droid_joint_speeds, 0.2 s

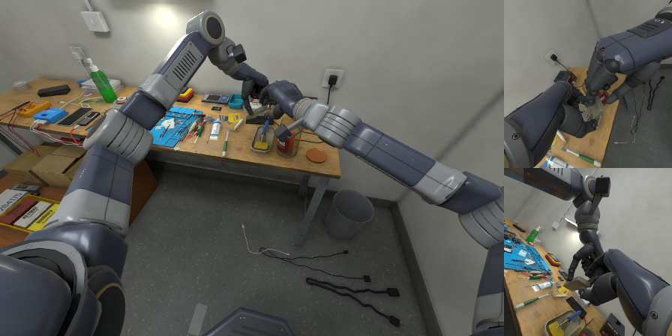R joints 24 84 -80 87 35 -24 49, 619 95 260, 51 52 -69, 50 47 72, 14, tips 15 26 124, 15 67 126, 6 43 74, -10 40 66, -22 39 59. L joints 22 92 -56 46 89 -85 -19, 648 124 235, -12 -10 -99, -70 71 1, 16, tips 15 -25 124, 15 -69 125, 7 -45 63, -10 -43 56, -22 -42 51. Torso joints 445. Camera 113 18 547, 67 15 -73, 22 -98 0

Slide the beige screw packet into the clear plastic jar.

[-0.11, -0.12, 0.02, -0.12, -0.14, 0.05, -0.01, 0.92, 0.001, 0.016, 0.000, 0.001, -0.024, 0.000, 0.000, 0.000, 0.000, 0.000, 0.000, 0.000, 0.000, 0.000, 0.000, 0.00, 0.00, 0.00, 0.01, 0.00, 0.00, 0.01, 0.99, 0.000, 0.000, 0.000, 0.000, 0.000, 0.000, 0.000, 0.000, 0.000, 0.000, 0.000, 0.000, 0.000, 0.000, 0.000, 0.000]
